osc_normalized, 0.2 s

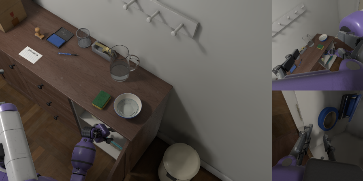R 637 -64 77, 53 -19 -83, 78 -27 56, 45. L 329 191 796, 73 -58 -36, -67 -71 -23, 128. Camera 162 -506 1733, 43 26 -86, 58 -81 4

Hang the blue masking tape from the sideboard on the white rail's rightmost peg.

[0.015, 0.108, -0.034, 0.004, -0.001, 0.061, 0.29, 0.000, -0.001, 0.000, 0.000, 0.000, 0.000, -1.00]
